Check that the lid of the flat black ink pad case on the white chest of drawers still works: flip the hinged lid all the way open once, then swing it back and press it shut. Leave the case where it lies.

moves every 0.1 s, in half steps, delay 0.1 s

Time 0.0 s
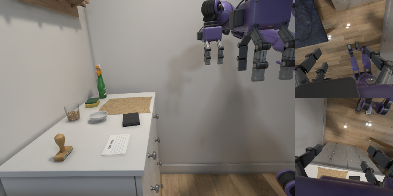C517 R574528468500600500491500400128e638489519 L563523357500600500509500600128e596480281

hold
R500504500 L500504500e494514499
R498516500e492526503 L498516500e480542499
R498530500e485548504 L498530500e470568500
R498542502500500498500e485560506 L496542501500500498500e467580501
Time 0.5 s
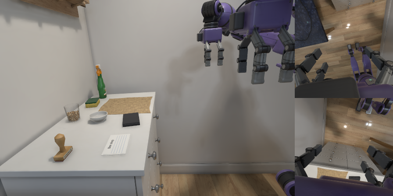C517 R574530468500600500491500400128e637492519 L563525357500600500509500600128e594484281

R498550502e487564506 L498550500e465586503
R500550500e489558505 L500550500e469582502
R500544498e489556505 L500546500e473574504
R498542500e487556504 L500544500e473572506
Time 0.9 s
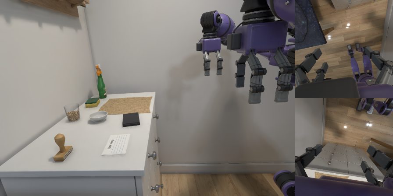C517 R574541468501600500491500400128e634505521 L562537357501600500508500600128e587502281

R498540500e489552505 L500540500e475566507
R500536500e490548503 L500536500e477558507
R502536500e490550503 L500536500e477558507
R500538500e490552503 L500538500e479558507
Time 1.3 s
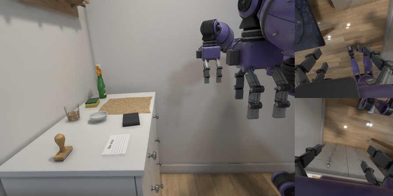C517 R574550468500600500491500400128e632517522 L562545357500600500508500600128e582517282

R498540500e488554502 L500540502e481552503
R500542500e487558504 L500542500e486548502
R502538500e487556504 L500538498e488542500
R502534500e490550503 L502532500e490536499
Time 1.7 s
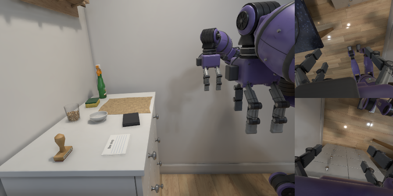C517 R574559468500600500491500400128e629529522 L562555357501600500509500600128e578530283

R502532500e486554502 L502530500e490534501
R502524500500500500500e478558501 L502526500e488534502
R502514500e484540502 L502514500500500500500e494522503
R502504500e496514501
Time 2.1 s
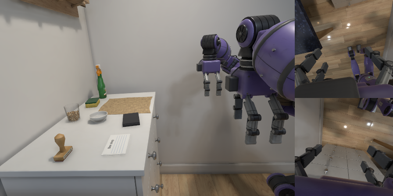C517 R574565468500600500491500400128e626541523 L563561357501600500509500600128e576538283

Re498500500
hold
hold
L500502500
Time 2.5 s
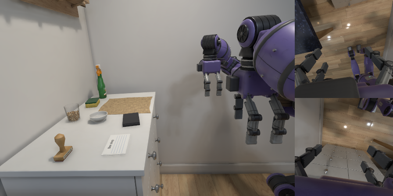C517 R574565468500600500491500400128e625543523 L563560357500600500508500600128e576538283

R490498497500504500466e490498497 L495498505497502504460
R469492490498512500500e471496490 L481494520497508510460e483488524
R444486482496522499500e450492483 L462490537494516517460e474482539
R427484476494530499500e437490475 L451488550493520523500e471474548
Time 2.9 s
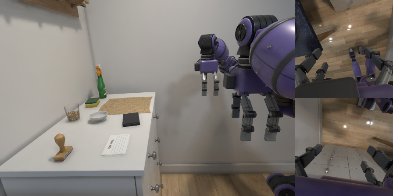C517 R570564467501600499485499401127e622542522 L560559360495600498513502599128e574537285

R413480472494534501500e430488466 L443486559492524527500e477460549
R401478468494538501500e423486459 L436484566492528531460e485450550
R396478465492540501500e426480453 L432484569489528533460e480460558
R394480463492540501500e438466451 L430486569489528533460e473480561
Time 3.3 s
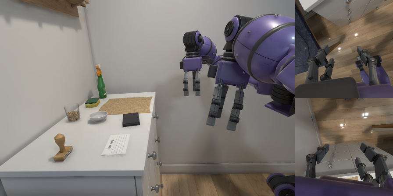C517 R550559460501600494458495409094e606540514 L547556373474596494530514594088e568529297

R392482465494542501500e445460448 L429488571491530533460e474494555
R392482465494542501500e442472441 L430490569491530535460e477496551
R394486465494542501500e438484437 L429494571491530535471e479500550
R392490465492542503500 L429496571489530533500e481502546
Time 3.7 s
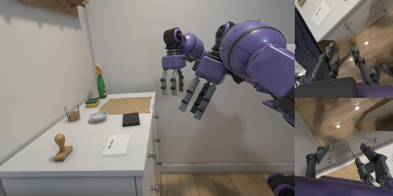C517 R526555453500599489432492427094e591533502 L532554389450586494544531584048e563526310

R390492464492542503500 L429500571489528533500
R390496464494542501500 L429504571491530535500
R392502465494540501500 L432510569491530533500
R398510465494538501500 L435514564492528531500
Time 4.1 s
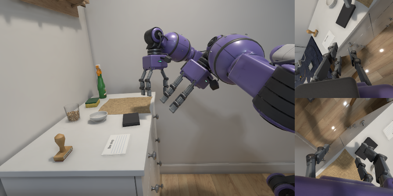C517 R502553445496599484412489453094e577530484 L516554405430571501552549570031e559527320

R409518471494536501500 L441518558492526529500
R430522478495528503500 L456518542493520523500
R450524485497520504500 L468518530496516518500
R457524490498518502500 L474518527496514516500
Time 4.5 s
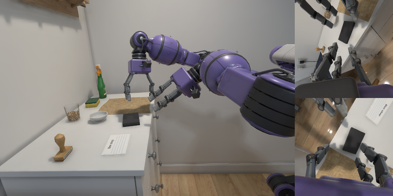C517 R485556439492598481404488476094e567528463 L505557416419558509552563558031e556531326

R457526488498518502500 L474520525496512514500
R463534487498516502500e482506415 L470522526498512512500
R471550492498510500500e489522446 L468530528499508508500
R477552495500506502500e489526490 L473530522499504506500
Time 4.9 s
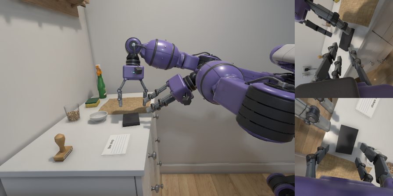C517 R477563437490598481402487488094e563529446 L499562422415550516550569551031e554535327

R486536500e496520514 L484522516
R496512497e499510518 L493508505
R502502498500500500500
hold
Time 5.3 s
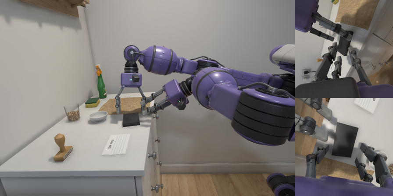C517 R475569436489598481401487490094e562533446 L495566424414548516549571551031e553538330

hold
hold
hold
R498500500
hold
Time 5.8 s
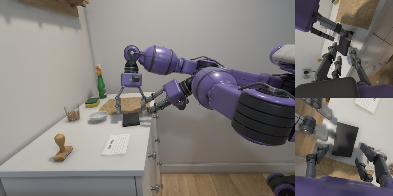C517 R475569436489598481401487490094e562534447 L495566424414548516549571551031e553538330

hold
Re499506508
Re499508508
Re499508508
R503504496502500498500 L497502495
R503506494506502497500 L495502493498502498500
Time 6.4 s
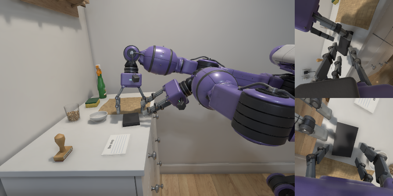C517 R474569436489598481401487490094e562533445 L495566424414548516549571551031e553538330

R503508492508502497500 L493504491
R501508494e500504488 L493504495
R498510500 L494508499
R498510500 L494508499
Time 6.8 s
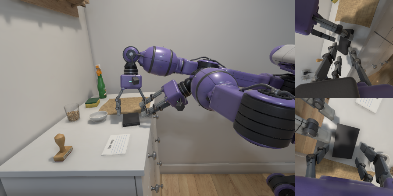C517 R475571435491598485401489490094e561534442 L494567423415549517550571550031e553539328

R498510500 L496508499
R498510502 L496508499
R498512500 L494510499
R500512500e499516520 L494508499
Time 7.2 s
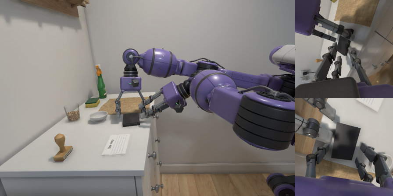C517 R474573435491598485401489490094e561535445 L493568423415549517550571550031e553540328

R500512500e496526516 L494508501
R500512500e496524514 L494508501
R500512500 L494510499
R498500500 L502496500
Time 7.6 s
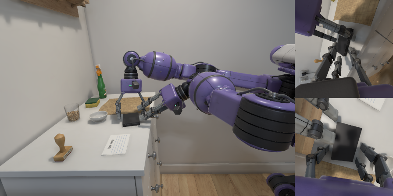C517 R475575435491598485401489490094e561539448 L492570423415549517550571550031e553541328

hold
hold
L500500500
hold
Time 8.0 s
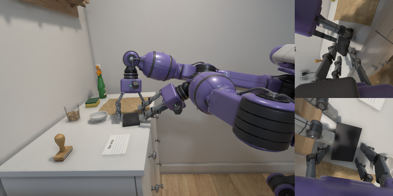C517 R475575435491598485401489490094e561539448 L492570423415549517550571550031e553540328

hold
R500496502500500500464
R500494502
hold
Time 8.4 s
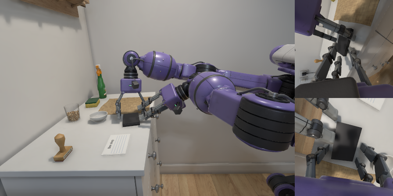C517 R475574435491598485401490490094e561539447 L492570423415549517551570550031e553540328

hold
hold
R498500498
hold
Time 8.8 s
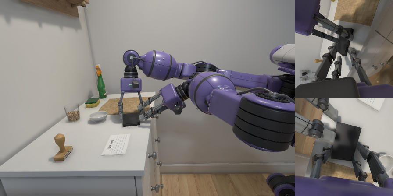C517 R475574435491599485401490490072e561538447 L492570423415549517550571550031e553540328

hold
hold
hold
R508500499 L498502498
R520498501 L494504497
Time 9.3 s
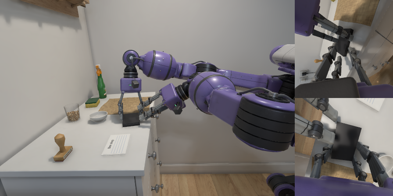C517 R475574435491598485401490490072e561538446 L492570423415549517551570550031e553540328

R518500503 L494506497500498500500
R508500501 L494504497
R504500499 L490502497
R504500501 L486502498
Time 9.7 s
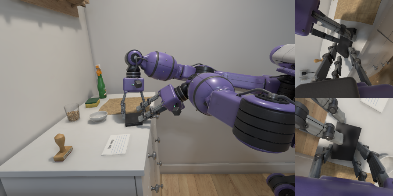C517 R478574435491598485401489490072e561542456 L490571422414549516550570550031e553541328

R508502501 L484500498
R512502502 L482500497
R512502500 L480498495
L482496496
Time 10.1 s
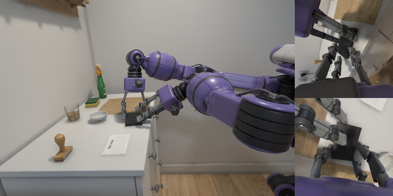C517 R478574435489598485401488493072e562543459 L489571422415551517552570550032e553541328

L482492496
R510502497 L482488496
R508502497 L482482496
L482480496
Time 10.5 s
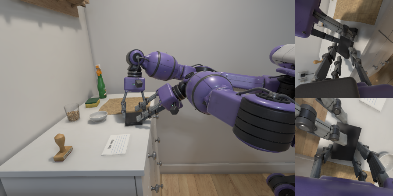C517 R478573435489598485401488493072e562543460 L489570422416552517553569549033e553540328

R508506497 L484474496
R506504497 L487478494
L489480494
R504502499500494498513 L489484494501498504500
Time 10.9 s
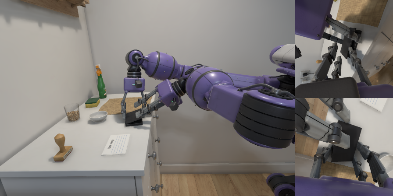C517 R478574435490598485401489492073e562543458 L489566422416551517552570550032e553539328

hold
L491496495
hold
R504500503
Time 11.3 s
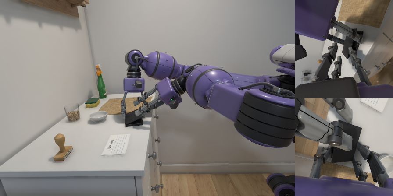C517 R478574435491599485401490491075e562542457 L488564422415550517551570550031e554538328

hold
L502500498
R498498500 L522500485
R496498499 L540502473
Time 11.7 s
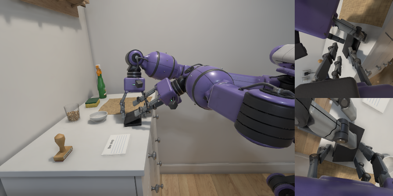C517 R478574435491598485401490490086e562542458 L488564421415549516550570550031e554538328

L531500480
R500498500
hold
hold
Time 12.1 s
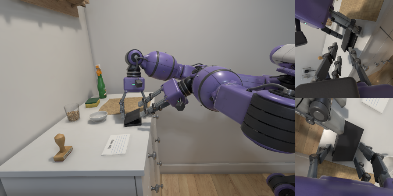C517 R478574435491598485401490490086e562542457 L493564417414549516550570551031e555538323

R503492496507510511500 L510492475
R505484495513516522500e518510571 L517484450
R507476493511512534500e528514587 L520478442
R507472491506506543500 L520478444
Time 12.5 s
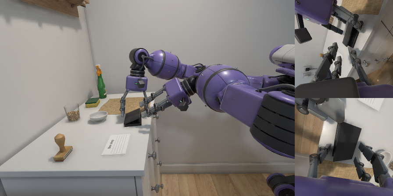C517 R479571434479597493402478496086e564543464 L496562410414549516550570550031e556537318

R505474493503504549500 L522476445503494494500
R501476490503502551500 L524474443506484485500
R498476486503502549500 L526470441507478477500
R492478485500500542500 L528466443508476471540
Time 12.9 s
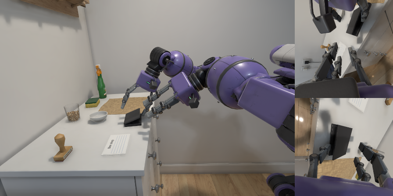C517 R479565432443582498418443498086e571548483 L501556397417555512551565556031e561534307

R488470484498498528500 L530464444510474471540
R488460486498498514500 L530464446510474471540
R481456489 L532462448510474471540
R473460494 L531460450508474471540
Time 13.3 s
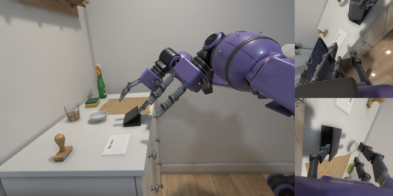C517 R477558429429570497430429498086e574549487 L507548385430571502552549570037e565528304

R466468497 L528462456508476473540
R462476499 L525466463507480477540
R458484498 L522474471504484482540
R454488498 L515480480504488486540
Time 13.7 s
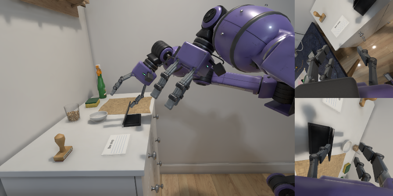C517 R469551428430571497429430498086e570545480 L514540375444583496547535581097e567523303

R448500499 L508488489503492492500
R444512498
R444526498
R448538499
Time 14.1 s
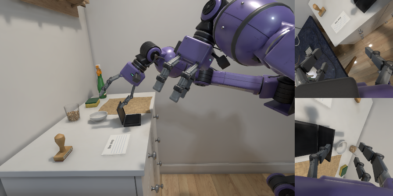C517 R457552428430571497429430498086e566544471 L515538373448586495545531584128e568522303

R460546498
R474548498
R488542500
R498536500
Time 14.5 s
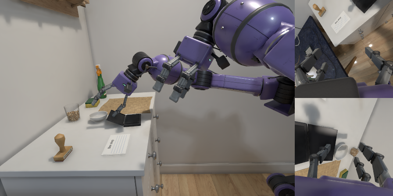C517 R449562428430571497429430498086e563547465 L515538373448585495545532584128e568522303

R506526501
R508514501
R506506501
hold
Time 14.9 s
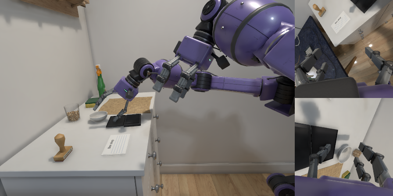C517 R450566428429570497430429498086e564551468 L515538373448585495545532584128e568522303

R500502500
R500502500
hold
hold
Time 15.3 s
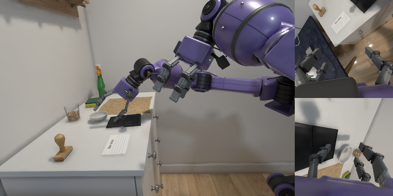C517 R450567428429571497429429498086e564551468 L515538373448585495545532584128e568522303

R502492500492512499500
R504478499480528497500
R508476499472540496500
R510484499466548495540
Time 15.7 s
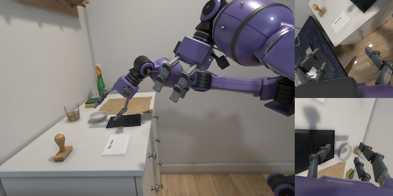C517 R451564428430571500429431515086e563550467 L515538373448585495545532584128e568522303

R510496499460554494540
R510502499458558494540
R510508499456560494540
R508512497456560494529
